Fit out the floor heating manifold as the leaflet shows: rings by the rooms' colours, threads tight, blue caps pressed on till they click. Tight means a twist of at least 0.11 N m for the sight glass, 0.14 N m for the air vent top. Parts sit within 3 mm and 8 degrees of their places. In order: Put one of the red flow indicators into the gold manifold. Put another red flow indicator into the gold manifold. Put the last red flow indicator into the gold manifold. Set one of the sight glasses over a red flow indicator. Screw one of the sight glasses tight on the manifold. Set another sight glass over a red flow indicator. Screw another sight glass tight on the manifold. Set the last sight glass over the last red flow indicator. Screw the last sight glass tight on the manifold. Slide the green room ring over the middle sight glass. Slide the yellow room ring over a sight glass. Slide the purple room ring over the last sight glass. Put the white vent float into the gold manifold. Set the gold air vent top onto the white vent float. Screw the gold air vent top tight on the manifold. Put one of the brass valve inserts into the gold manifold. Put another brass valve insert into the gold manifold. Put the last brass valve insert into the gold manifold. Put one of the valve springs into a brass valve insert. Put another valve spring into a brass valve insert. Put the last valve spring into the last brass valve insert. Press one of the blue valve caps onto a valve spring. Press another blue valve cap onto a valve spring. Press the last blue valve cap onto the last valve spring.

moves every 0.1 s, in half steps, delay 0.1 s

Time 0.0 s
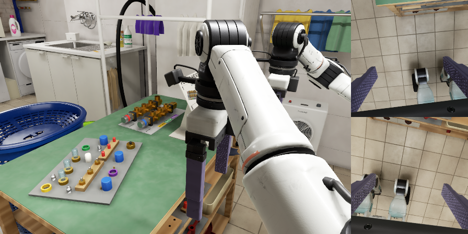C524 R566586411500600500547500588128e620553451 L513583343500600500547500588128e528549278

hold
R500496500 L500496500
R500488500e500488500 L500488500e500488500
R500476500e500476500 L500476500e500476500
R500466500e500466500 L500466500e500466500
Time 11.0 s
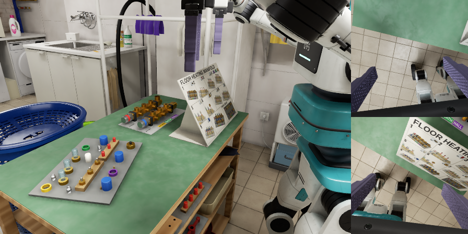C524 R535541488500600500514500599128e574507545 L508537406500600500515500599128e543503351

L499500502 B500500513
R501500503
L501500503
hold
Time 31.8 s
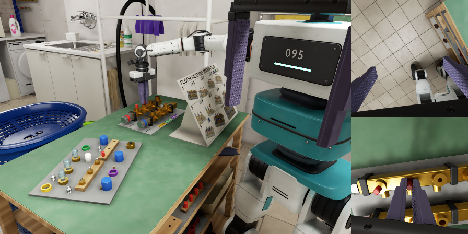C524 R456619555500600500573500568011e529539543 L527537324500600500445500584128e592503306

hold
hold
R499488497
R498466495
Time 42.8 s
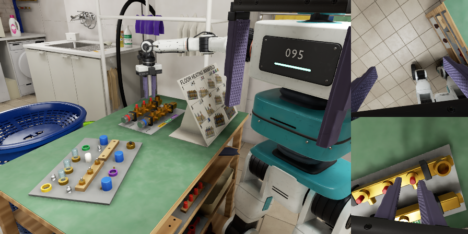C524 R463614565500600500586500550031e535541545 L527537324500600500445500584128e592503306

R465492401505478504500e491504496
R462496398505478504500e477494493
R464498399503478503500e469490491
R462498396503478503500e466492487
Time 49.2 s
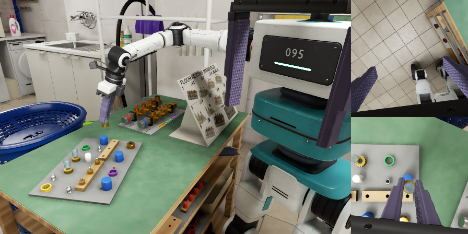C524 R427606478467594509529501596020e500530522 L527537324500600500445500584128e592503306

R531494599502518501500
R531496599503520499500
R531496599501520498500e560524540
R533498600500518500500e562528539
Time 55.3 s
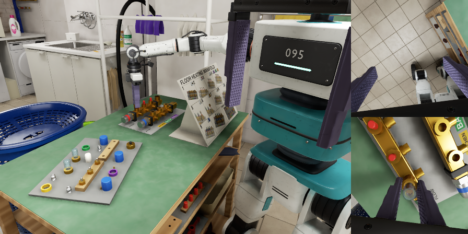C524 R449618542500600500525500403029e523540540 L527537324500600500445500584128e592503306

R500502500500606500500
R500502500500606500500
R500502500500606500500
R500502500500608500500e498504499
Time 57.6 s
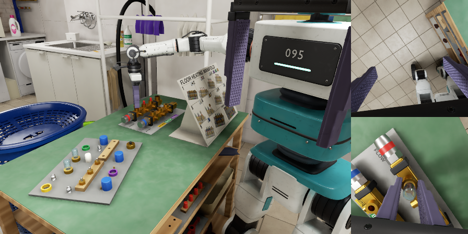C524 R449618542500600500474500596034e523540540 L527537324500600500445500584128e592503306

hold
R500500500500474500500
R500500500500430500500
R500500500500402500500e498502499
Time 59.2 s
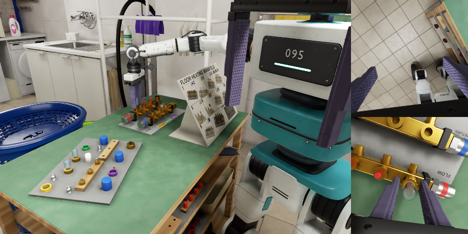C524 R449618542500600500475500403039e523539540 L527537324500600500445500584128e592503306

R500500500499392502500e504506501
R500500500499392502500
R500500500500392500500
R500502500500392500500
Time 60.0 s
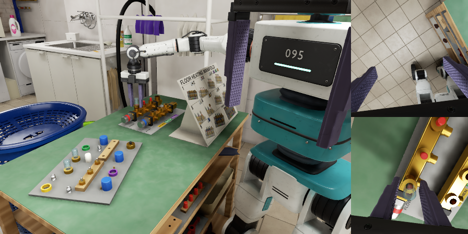C524 R449619542500600500599500484039e523540540 L527537324500600500445500584128e592503306

R500500500500392500500e496504499
R500500500500392500500
R500500500500392500500
R502500501501392498500
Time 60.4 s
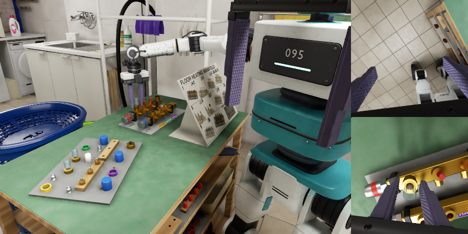C524 R449619542500600500578500562039e523540540 L527537324500600500445500584128e592503306

R500500500500392500500e498502499
R500500500500416500500
R500500500500460500500
hold
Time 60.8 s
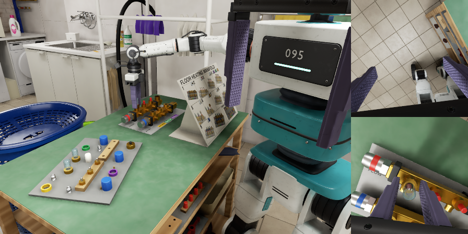C524 R449618542500600500522500598039e523540540 L527537324500600500445500584128e592503306

hold
R500500500500502500462
hold
R500500500500500500500
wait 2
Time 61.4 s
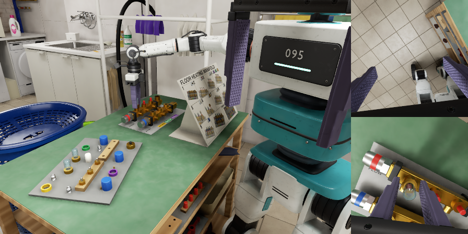C524 R449618542500600500521500598036e523539540 L527537324500600500445500584128e592503306

hold
R500500500500508500500
R500500500500546500500
R500500500500586500500
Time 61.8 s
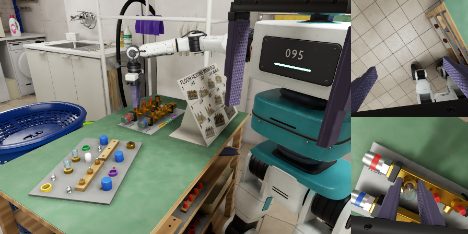C524 R449618542500600500523500597029e523539540 L527537324500600500445500584128e592503306

R500500500500604500500e498504499
R500500500500608500500
R500500500500608500500
R500500500500608500500e500502500
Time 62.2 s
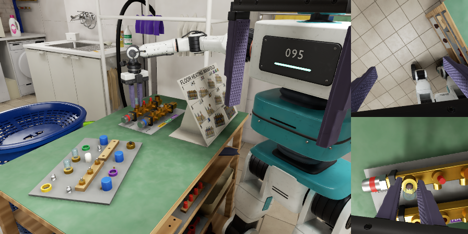C524 R449618542500600500582500557029e523540540 L527537324500600500445500584128e592503306

R500500500501608498500
R500500500500608500500
R500500500500608500500e500502500
R500500500501608498500
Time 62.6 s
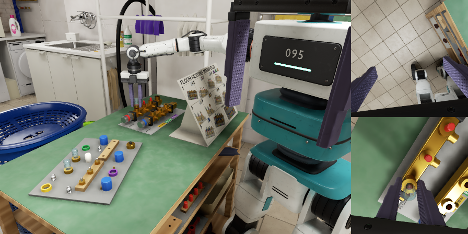C524 R449619542500600500598500478029e523539540 L527537324500600500445500584128e592503306

R500500500500608500500
R500500500500608500500e498504499
R500500500500610500500
R500500500500610500500
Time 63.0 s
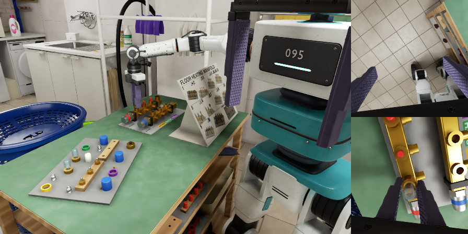C524 R449619542500600500550500413029e523540540 L527537324500600500445500584128e592503306

R500500500500608500500
R500500500500608500500e500504500
R500500500500608500500
R500500500500608500500
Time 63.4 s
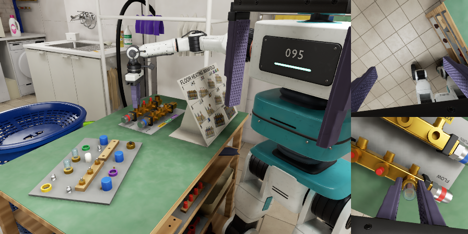C524 R449619542500600500469500405029e523540540 L527537324500600500445500584128e592503306

R500500500500608500500
R500500500500608500500e498504499
R500500500500608500500
R500500500500608500500
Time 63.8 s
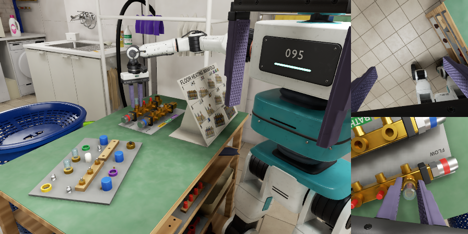C524 R449619542500600500409500458029e523540540 L527537324500600500445500584128e592503306

R500500500501608498500e501502498
R500500500500608500500
R500500500500608500500
R500500500501608498500
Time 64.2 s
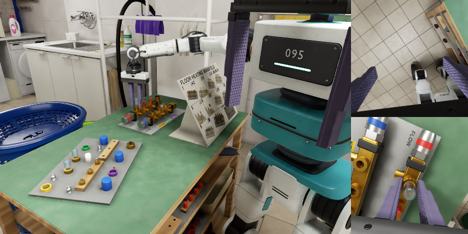C524 R449619542500600500408500539029e523540540 L527537324500600500445500584128e592503306

R500500500500608500500e498502499
R500500500500602500500
R500500500500562500500
R500500500500522500500
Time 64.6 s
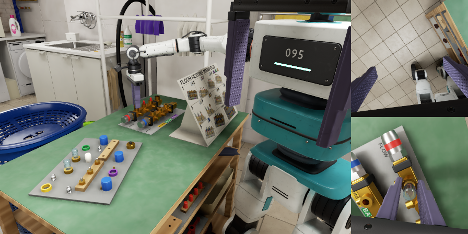C524 R449619542500600500465500594029e523540540 L527537324500600500445500584128e592503306

hold
hold
R500500500500498500515
R500500500500498500510
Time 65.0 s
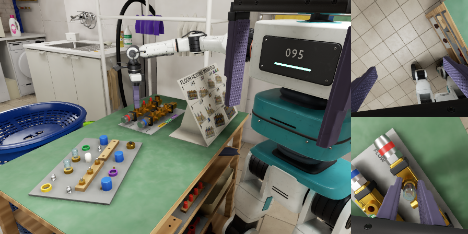C524 R449619542500600500474500597029e523540540 L527537324500600500445500584128e592503306

hold
hold
hold
hold
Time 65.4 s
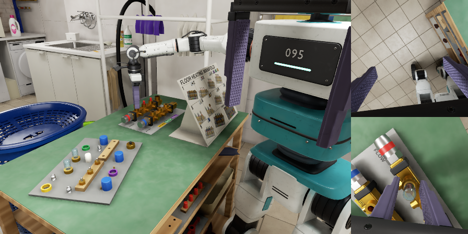C524 R449619542500600500473500596039e523540540 L527537324500600500445500584128e592503306

R500500500500494500500
R500500500500458500500
R500500500500418500500e498504499
R500500500500402500500
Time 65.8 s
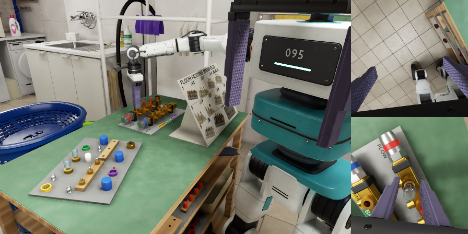C524 R449619542500600500452500588039e523539540 L527537324500600500445500584128e592503306

R500500500500400500500
R500500500500400500500
R500500500500400500500e498504499
R500500500500398500500
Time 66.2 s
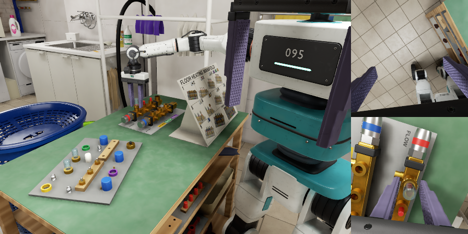C524 R449619542500600500405500530039e523539540 L527537324500600500445500584128e592503306

R500500500500398500500
R500500500500400500500
R500500500500400500500e498504499
R500500500500398500500
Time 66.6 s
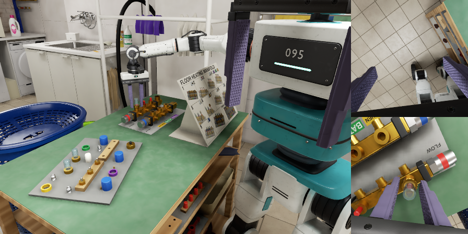C524 R449619542500600500411500455039e523539540 L527537324500600500445500584128e592503306

R499500502500398500500
R500500500500400500500
R500500500500400500500e500504500
R500500500498400499500
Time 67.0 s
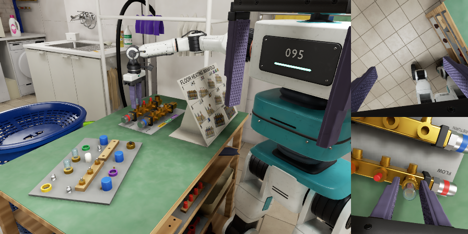C524 R449619542500600500468501405039e523539540 L527537324500600500445500584128e592503306

R500500500498400499500
R500500500500398500500
R500500500499398502500e504506501
R500500500500400500500
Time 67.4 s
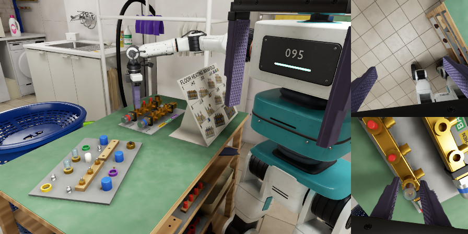C524 R449619542500600500544500410039e522539540 L527537324500600500445500584128e592503306

R500500500500400500500
R498500499500398500500
R500500500500398500500e500502500
R500500500500400500500
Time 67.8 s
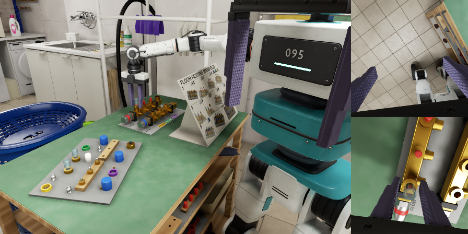C524 R448619542500600500594500466039e523539540 L527537324500600500445500584128e592503306

R500500500498400499500
R500500500500400500500e498502499
R500500500500400500500
R500500500500398500500
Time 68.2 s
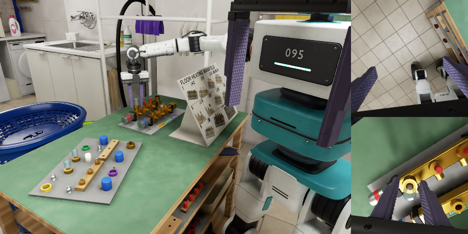C524 R448619542500600500591500541039e523540540 L527537324500600500445500584128e592503306

R502500501500398500500
R500500500500400500500e498504499
R500500500500406500500
R500500500500442500500
